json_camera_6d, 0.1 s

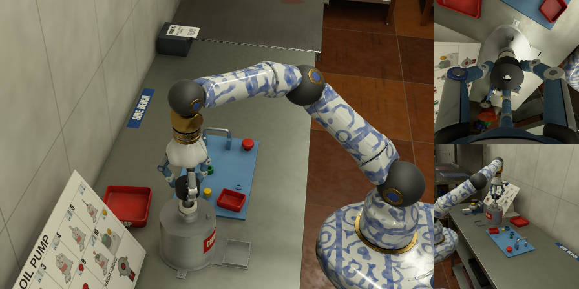R -69 95 1315, -2 75 66, 96 20 -19, 51, tips 0 -33 146, 30 17 146, -29 17 146. Base. Camera 1159, 2 -76 -65
{"arm": {"position": [-0.069, 0.095, 1.315], "rotation": [0.272, -0.626, 0.731, 0.962, 0.196, -0.190], "gripper": 0.051, "thumb": [0.000, -0.033, 0.146], "index": [0.030, 0.017, 0.146], "middle": [-0.029, 0.017, 0.146]}, "base": [0.000, 0.000, 0.000]}

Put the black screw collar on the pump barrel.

{"arm": {"position": [-0.069, 0.097, 1.317], "rotation": [0.272, -0.626, 0.731, 0.962, 0.196, -0.190], "gripper": 0.036, "thumb": [0.000, -0.015, 0.140], "index": [0.006, 0.003, 0.136], "middle": [-0.006, 0.005, 0.137]}, "base": [0.000, 0.000, 0.000]}
